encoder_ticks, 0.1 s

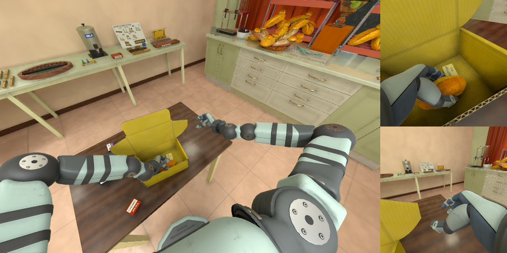R joints 97 79 59 123 0 33 -29, 535 -261 187, 50 62 -60, 83 -55 12, 24, tips 12 14 104, 13 64 105, 5 37 62, -9 34 56. L joints 98 10 47 106 23 32 12, 451 -45 28, -13 -52 -84, -97 -9 21, 42, tips 13 -12 104, 18 -67 105, 3 -66 106, -10 -61 102. Torso joints 736. Base. Head -24 49. Camera 126 -34 687, 60 -27 -75, -41 -91 0
3156,2950,2716,3451,2050,2424,1721,24,12,14,104,13,64,105,5,37,62,-9,34,56,3159,2166,2579,3256,2307,2418,2183,42,13,-12,104,18,-67,105,3,-66,106,-10,-61,102,736,0,0,2048,1772,2601

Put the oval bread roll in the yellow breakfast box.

3155,2950,2716,3449,2049,2423,1721,24,12,15,104,13,64,105,5,37,62,-9,34,56,3158,2159,2580,3251,2320,2413,2191,53,13,-4,105,18,-75,106,3,-75,106,-10,-74,103,736,0,0,2048,1772,2601
